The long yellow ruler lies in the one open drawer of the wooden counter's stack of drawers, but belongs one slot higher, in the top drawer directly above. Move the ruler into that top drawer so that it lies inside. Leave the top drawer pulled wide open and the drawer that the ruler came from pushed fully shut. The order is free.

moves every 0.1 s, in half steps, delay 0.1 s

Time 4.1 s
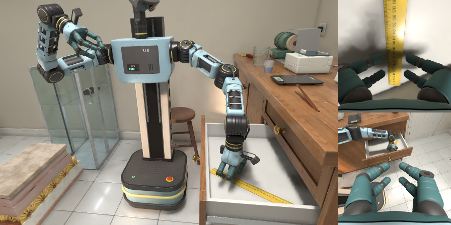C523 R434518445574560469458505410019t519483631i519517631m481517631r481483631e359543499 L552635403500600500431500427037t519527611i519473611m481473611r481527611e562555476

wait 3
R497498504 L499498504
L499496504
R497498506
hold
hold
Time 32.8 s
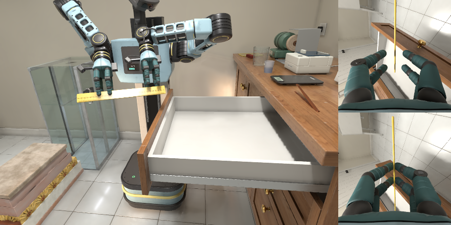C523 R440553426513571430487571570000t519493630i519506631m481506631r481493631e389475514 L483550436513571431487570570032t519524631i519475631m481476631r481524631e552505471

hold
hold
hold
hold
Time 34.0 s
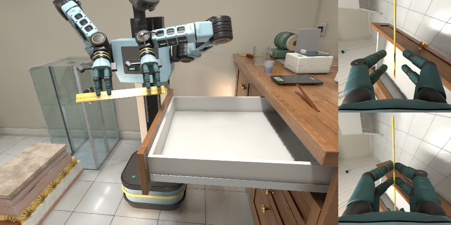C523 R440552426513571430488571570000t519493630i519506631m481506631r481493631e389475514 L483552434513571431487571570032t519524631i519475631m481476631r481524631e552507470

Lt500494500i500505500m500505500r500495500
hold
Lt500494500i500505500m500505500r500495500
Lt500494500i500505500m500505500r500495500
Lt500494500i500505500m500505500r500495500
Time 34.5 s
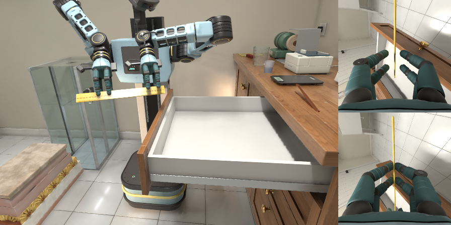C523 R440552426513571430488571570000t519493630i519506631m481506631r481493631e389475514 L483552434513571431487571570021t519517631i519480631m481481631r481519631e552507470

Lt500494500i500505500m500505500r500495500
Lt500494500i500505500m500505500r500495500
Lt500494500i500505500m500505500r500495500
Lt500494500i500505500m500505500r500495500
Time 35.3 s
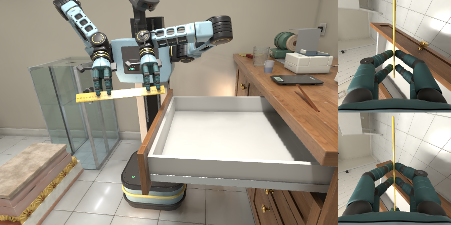C523 R440552426513571430488571570000t519493630i519506631m481506631r481493631e389475514 L483552434513571431488571570001t519507632i519490632m481490632r481508632e552507470

Lt500486493i500515492m500515492r500486492
Rt500512495i500479488r500525485 Lt500482491i500523487m500523487r500479487
Lt500483491i500523487m500523487
hold
Rt500508497i500487494m500485492r500516492 Lr500481489
Rt500501499i500498499m500497499r500503499
Rt500498500i500502500m500502500r500498500
Rt500496500i500504500m500504500r500496500
Rt500492500i500508500m500509500r500492500
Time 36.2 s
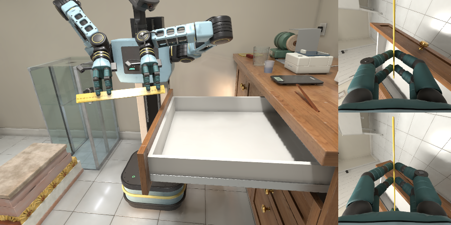C523 R440552426513571430488571570002t519490631i519508631m481508631r481491632e389475514 L483552434513571431488571570000t519505631i519492631m481492631r481505630e552507470

Rt500485500i500515500m500516500r500485499
Rt500489500m500513500r500488500
Ri500508500m500508500r500493500
Rt500499500
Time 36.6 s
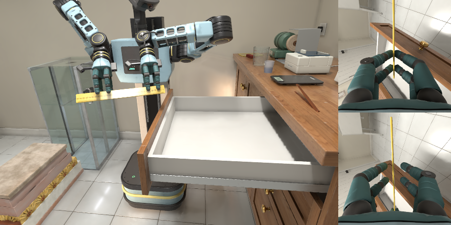C523 R440552426513571430488571570028t519477631i519521631m481522631r481478631e389475514 L483552434513571431488571570000t519505631i519492631m481492631r481505630e552507470

hold
R499496506t500493500i500508500m500508500r500492500
R498488516e477506503
R492472529e450512511
R477452549e414524527
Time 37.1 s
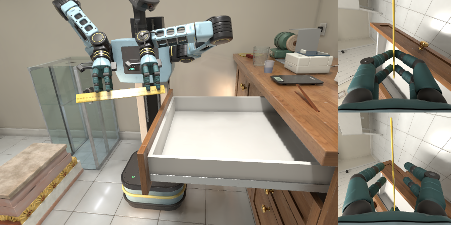C523 R440551427513571430488571570042t519471631i519529631m481529631r481471631e388475514 L483552434513571431487571570000t519505631i519492631m481492631r481505630e552507470

R452438560m500501500e380542540 L504498501
R413434563e345572554 L515498494
R381436557e332602560 L533498482498504500500
R368444549e346620564 L561500464498506500500
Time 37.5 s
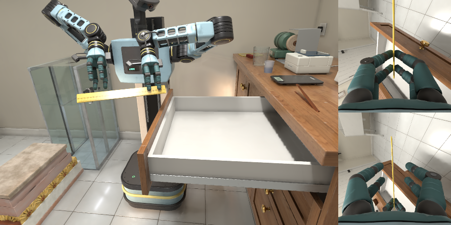C523 R432542436513570430488571569045t519470631i519530631m481531631r481470631e371480520 L484552433513571431488571570000t519505631i519492631m481492631r481505630e553507471

R378456540e382610565 L592500446498508502500
R407468532e422584552 L621500430498510502500
R439478522e455556534 L640500420498512502500
L651500413496514499500
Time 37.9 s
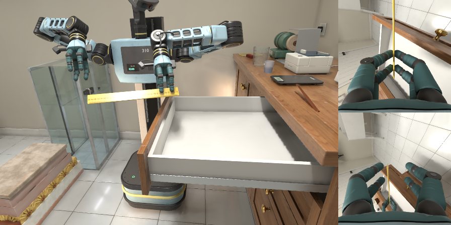C523 R413535442513570430488571569045t519470631i519530631m481531631r481469631e350497530 L498552424509570430491571570000t519505631i519492631m481492631r481505630e566512478

R485494506 L653502412496514499500
R494498501500500502500 L653502412496514499500
L653502412496514499500
L653500412496514499500
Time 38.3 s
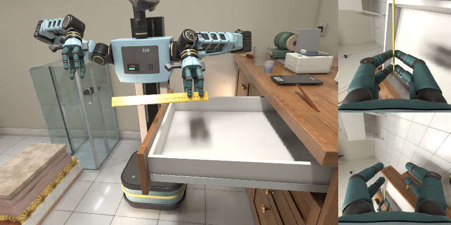C523 R411534443513571430487571569045t519470631i519530631m481531631r481469631e347501533 L522553410503570428496572570000t519505631i519492631m481492631r481505630e581522492

L653500412496514499500
L653500412496514499500
L649508411496512499500
L639524414496512499500e495498493
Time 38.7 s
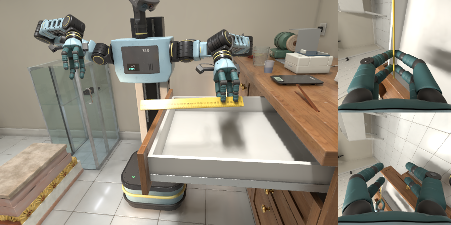C523 R411534443513570430487571569045t519470631i519530631m481531631r481469631e347501533 L546554395497569428502572569000t519505631i519492631m481492631r481505630e586527500

L618546419494512499500i500523486r500482490
L588572431494512499500
L558596445496512499500
L528612459496510499500
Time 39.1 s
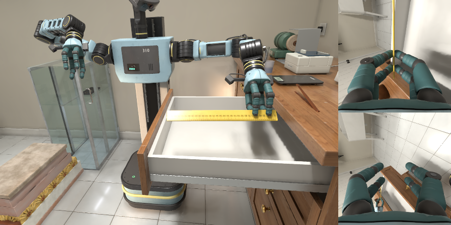C523 R411534443513570430487571569045t519470631i519530631m481531631r481469631e347501533 L564562382492568427507573568000t519505631i519492631m481492631r481505630e585527498

L508616471498508500500
L497612477498506500500
L494600485498506500500
L493582491
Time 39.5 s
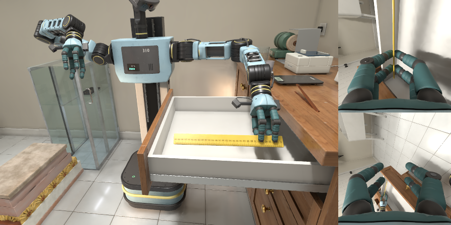C523 R411534443513571430487571569045t519470631i519530631m481531631r481469631e347501533 L566580377489567427510574566000t519505631i519492631m481492631r481505630e583530493

L494564497
L496550499
L498542502
L498538502
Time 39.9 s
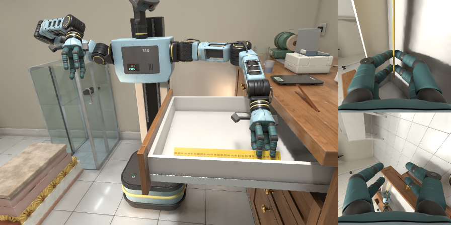C523 R411534443513571430487571569045t519470631i519530631m481531631r481469631e347501533 L566591376488567427511574566000t519505631i519492631m481492631r481505630e581533490

L498532502
hold
L497508504
hold
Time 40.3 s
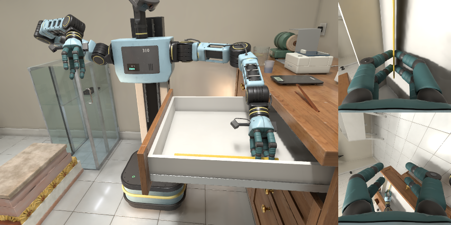C523 R411534443513571430487571569045t519470631i519530631m481531631r481469631e347501533 L566596376487567427511574566000t519505631i519492631m481492631r481505630e580534489

hold
hold
L498496502t500486493i500520489m500520489r500485492
L498492502t500494497i500509496m500509496r500493497
L499492506t500501500i500499500m500499500r500501500
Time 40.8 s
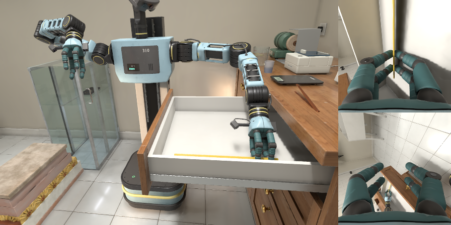C523 R411534443513571430487571569045t519470631i519530631m481531631r481469631e347501533 L566596376488567427511574566000t519505631i519492631m481492631r481506630e580534489

L500490514
L502486529t500502500i500497500m500497500r500502500
R499498504 L505476539t500504500i500496500m500496500r500504500
L505452539t500518499i500484500m500483500r500517500
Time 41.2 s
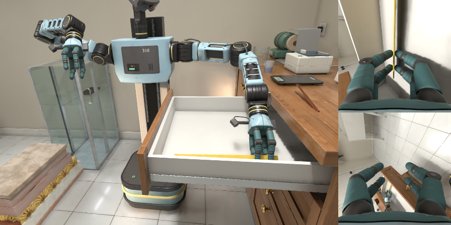C523 R411534443513571430487571569045t519470631i519530631m481531631r481469631e347501533 L566594378488567427511574566003t519508631i519489631m481489631r481508630e581534491

L503422535t500523499i500480500m500480500r500522500
L502390527t500517500i500485500m500485500
L501366522t500508500r500510500
L500354518
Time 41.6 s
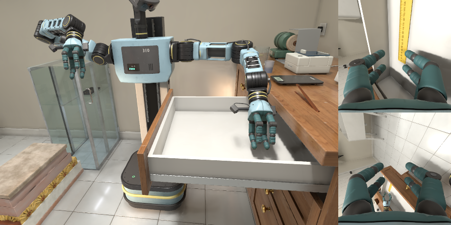C523 R411534443513571430487571569045t519470631i519530631m481531631r481469631e347501533 L567582383488567427511575566042t519530631i519471631m481471631r481528631e585532498

L500350518
L502362516
L500380514e499478504
L500410512
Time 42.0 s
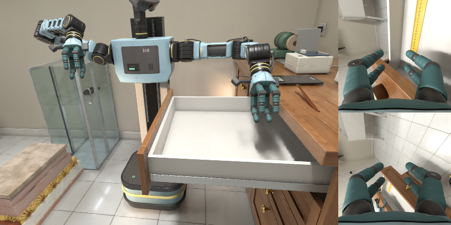C523 R411534443513571430487571569045t519470631i519530631m481531631r481469631e347501533 L567560386488567427511574566045t519531631i519470631m481470631r481530631e587530502

L499436508
L499464506
hold
hold
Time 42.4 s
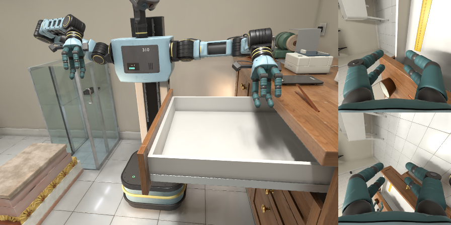C523 R411534443513571430487571569045t519470631i519530631m481531631r481469631e347500532 L567550387487567427511574566045t519531631i519470631m481470631r481530631e587528502

hold
L498496502
hold
hold
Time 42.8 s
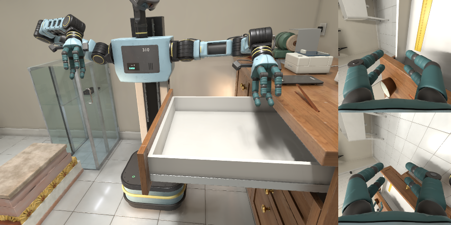C523 R411534443513571430487571569045t519470631i519530631m481531631r481469631e347500532 L567550387487567427511574566045t519531631i519470631m481470631r481530631e587527502

hold
hold
hold
hold
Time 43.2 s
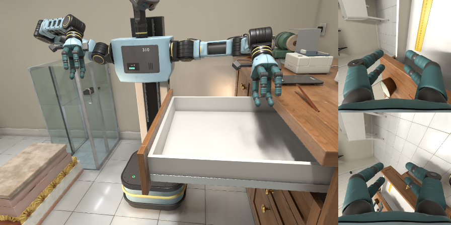C523 R411534443513571430487571569045t519470631i519530631m481531631r481469631e347500532 L567550387487567427511574566045t519531631i519470631m481470631r481530631e587527502

done
